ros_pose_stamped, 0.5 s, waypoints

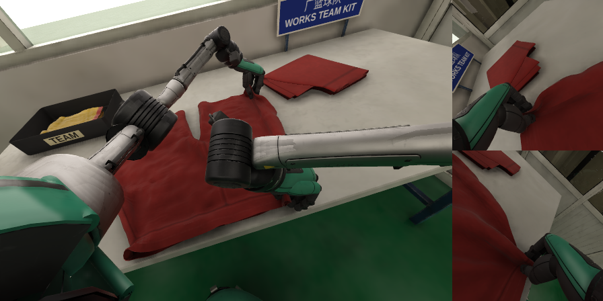R 391 90 817, -1 3 -100, 81 -59 -2, 0, tips 15 37 124, 21 52 126, 3 51 126, -13 47 122, -28 49 109. L 727 318 817, -3 0 -100, -75 66 2, 0, tips 16 -36 125, 22 -51 126, 3 -50 125, -12 -47 122, -28 -49 110. Base. Head 33 33. Camera 196 48 1161, 52 46 -72, 52 -84 -15
right_pose: {position: {x: 0.3911, y: 0.0901, z: 0.8171}, orientation: {x: -0.892, y: -0.452, z: -0.003, w: 0.013}}
right_gripper: {position: 0.0001}
right_thumb: {thumb_x: 0.0154, thumb_y: 0.0366, thumb_z: 0.1238}
right_index: {index_x: 0.0214, index_y: 0.0522, index_z: 0.1261}
right_middle: {middle_x: 0.0032, middle_y: 0.0513, middle_z: 0.1258}
right_ring: {ring_x: -0.0129, ring_y: 0.0474, ring_z: 0.1218}
right_little: {little_x: -0.0276, little_y: 0.0489, little_z: 0.1092}
left_pose: {position: {x: 0.7273, y: 0.3184, z: 0.8171}, orientation: {x: 0.415, y: -0.910, z: -0.006, w: 0.012}}
left_gripper: {position: 0.0000}
left_thumb: {thumb_x: 0.0161, thumb_y: -0.0358, thumb_z: 0.1246}
left_index: {index_x: 0.0216, index_y: -0.0505, index_z: 0.1257}
left_middle: {middle_x: 0.0034, middle_y: -0.0499, middle_z: 0.1248}
left_ring: {ring_x: -0.0123, ring_y: -0.0473, ring_z: 0.1218}
left_little: {little_x: -0.0281, little_y: -0.0488, little_z: 0.1095}
base: {forward: 0.0000, left: 0.0000, turn_left: 0.000}
head: {pan: 0.575, tilt: 0.575}

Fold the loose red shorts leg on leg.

right_pose: {position: {x: 0.3876, y: 0.0933, z: 0.8337}, orientation: {x: -0.890, y: -0.456, z: -0.002, w: 0.009}}
right_gripper: {position: 0.0000}
right_thumb: {thumb_x: 0.0196, thumb_y: 0.0710, thumb_z: 0.1068}
right_index: {index_x: 0.0188, index_y: 0.0297, index_z: 0.1150}
right_middle: {middle_x: 0.0047, middle_y: 0.0399, middle_z: 0.1195}
right_ring: {ring_x: -0.0129, ring_y: 0.0472, ring_z: 0.1218}
right_little: {little_x: -0.0275, little_y: 0.0488, little_z: 0.1092}
left_pose: {position: {x: 0.7162, y: 0.3286, z: 0.8477}, orientation: {x: 0.420, y: -0.908, z: -0.002, w: 0.008}}
left_thumb: {thumb_x: 0.0202, thumb_y: -0.0727, thumb_z: 0.1059}
left_index: {index_x: 0.0185, index_y: -0.0293, index_z: 0.1154}
left_middle: {middle_x: 0.0047, middle_y: -0.0412, middle_z: 0.1199}
left_ring: {ring_x: -0.0122, ring_y: -0.0479, ring_z: 0.1217}
left_little: {little_x: -0.0280, little_y: -0.0488, little_z: 0.1095}
base: {forward: 0.0000, left: -0.0001, turn_left: 0.000}
head: {pan: 0.573, tilt: 0.574}
